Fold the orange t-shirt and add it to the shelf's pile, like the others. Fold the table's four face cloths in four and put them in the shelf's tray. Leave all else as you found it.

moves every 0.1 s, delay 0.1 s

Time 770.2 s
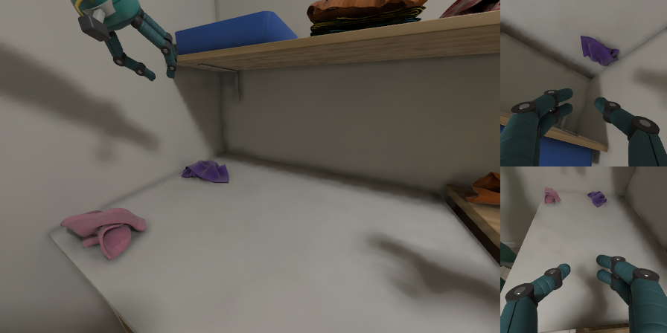C524 R587520280434558547551489585036t500473645i512525646m488526646e622496178 L452488352521569569404527502029t500524645i512477647m488477646e374442277 E526524

L496519502498490490500
L496518502498490491500
L497519502498490491500
L497519503498490490500
L497519503498490491500
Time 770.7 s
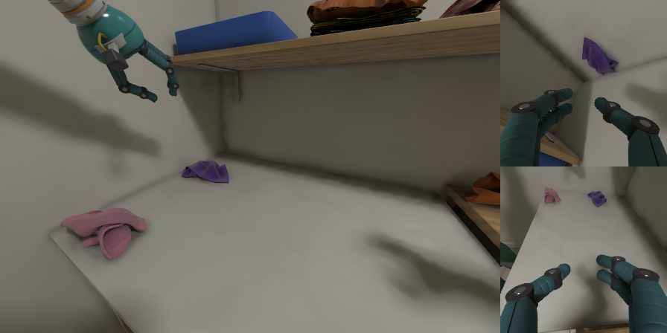C524 R587520280434558547551489585036t500473645i512525646m488526646e622496178 L450498354520568570412544483029t500524645i512477647m488477646e374444278 E526524

L496519503498489491500
L496520503498489491500
L497520504498490490500
L497520504498490490500
L496519504499490491500
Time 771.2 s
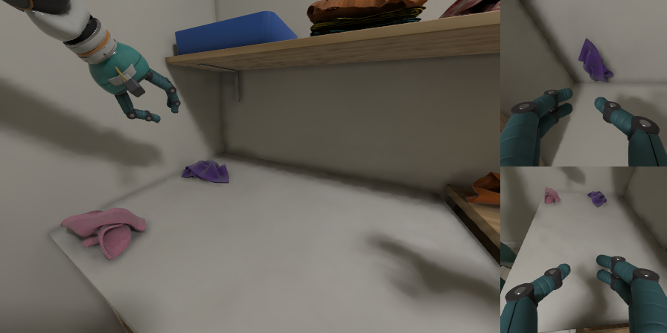C524 R587520280434558547551489585036t500473645i512525646m488526646e622496178 L448509356519568571426558465029t500524645i512477647m488477646e375447281 E526524

L496520505499490491500
L496520505498490490500
L497521505498490490500e504505508
L497521505498490491500
L497520506498489491500
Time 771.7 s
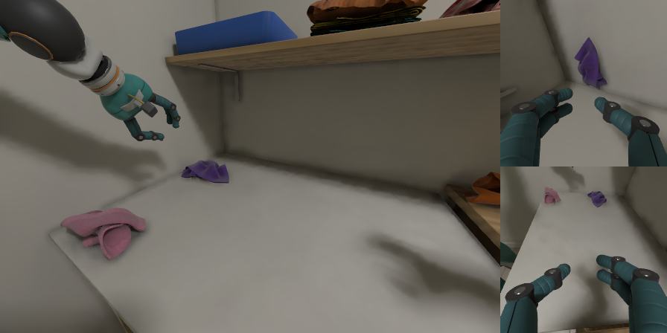C524 R587520280434558547551489585036t500473645i512525646m488526646e622496178 L447520358517567572446568450029t500524645i512477647m488477646e376451285 E526524

L496520506498489491500
L497521507498490490500
L497521507498490490500
L497520507498490491500
L498518506499492492500
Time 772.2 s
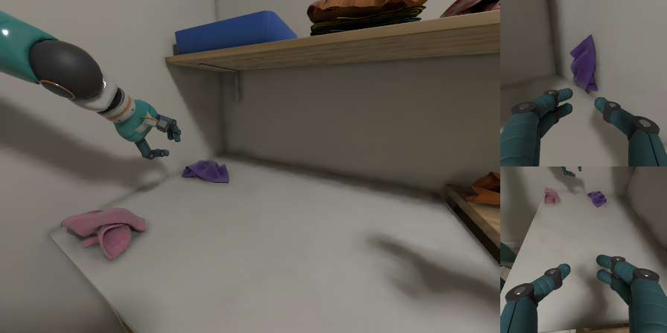C524 R587520280434558547551489585036t500473645i512525646m488526646e622496178 L445531362515567573470573439029t500524645i512477647m488477646e379457289 E526524

L498514505499493494500
L499511504499495496500
L499506503
L500502500500499499500
hold
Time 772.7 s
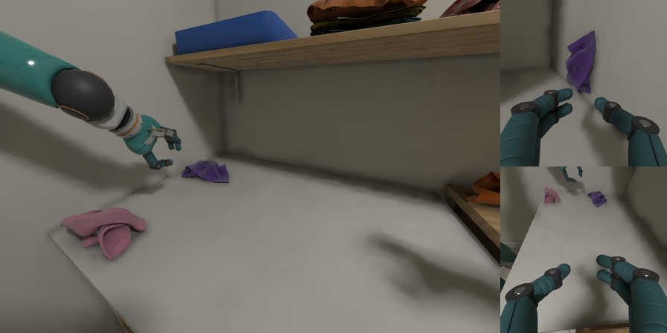C524 R587520280434558547551489585036t500473645i512525646m488526646e622496178 L444537364514567573482574435029t500524645i512477647m488477646e380460290 E526524

hold
L498502503500501500500t500497500i500504500m500504500
L497505506t500497499i500503499m500503499
L495509508t500487496i500511497m500510497
L495511510t500498500i500503500m500502500
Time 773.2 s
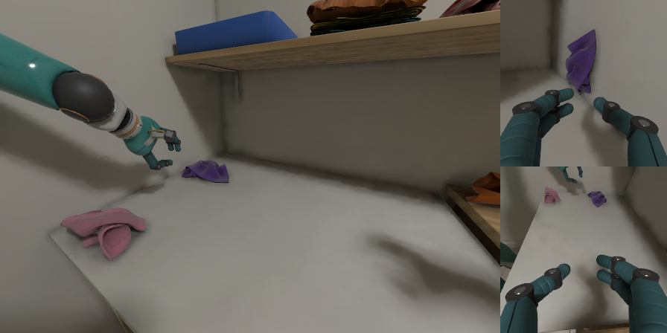C524 R587520280434558547551489585036t500473645i512525646m488526646e622496178 L443539366515567573482574435024t500521645i512480646m488480646e380461291 E526524

L493512512501501499500t500490497i500509498m500508498
L493513513t500505502i500497501m500497502
L493514513t500504502
L493514513500501500500
L493514513500501499500i500497501
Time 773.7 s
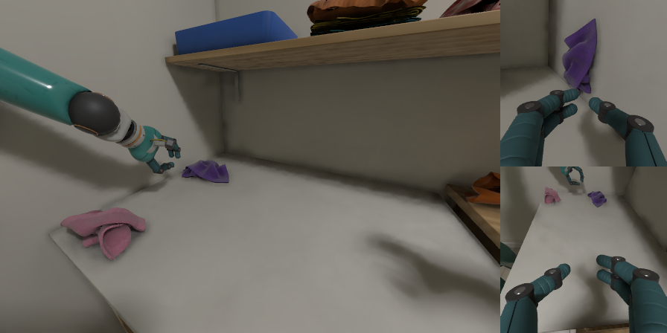C524 R587520280434558547551489585036t500473645i512525646m488526646e622496178 L439546373516566573482575436019t500519645i512483646m488482646e381465293 E526524

L493513513501501499500e505506505
L493513513e505507505
L494513513500501499500
L493514513500501499500
L493513513
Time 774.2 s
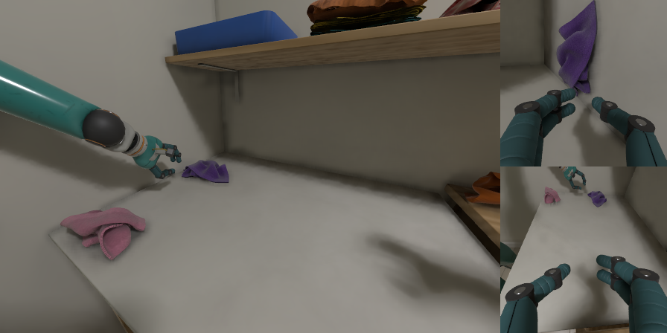C524 R587520280434558547551489585036t500473645i512525646m488526646e622496178 L436553380519566573482575437022t500520645i512481646m488481647e384470295 E526524

L492514512
L493513513501501499500
L494513512
L494512511
L495508509500501500500
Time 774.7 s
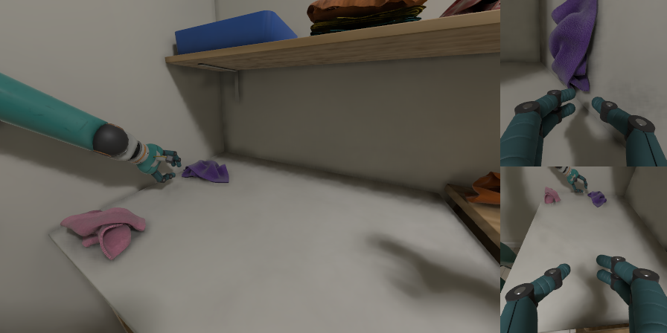C524 R587520280434558547551489585036t500473645i512525646m488526646e622496178 L432561387520565574482576438022t500520645i512481646m488481647e386477297 E526524

L497507506
L498504503
hold
hold
hold
L500500500500499499500
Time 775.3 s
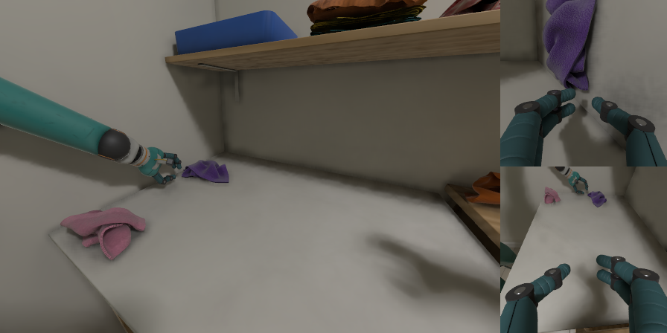C524 R587520280434558547551489585036t500473645i512525646m488526646e622496178 L431563389521565573482576438022t500520645i512481646m488481647e387478297 E526524

L500500500500497497500
L500500500500496494500
L500500500499495492500
L500500500498493491500
L501500500498492490500
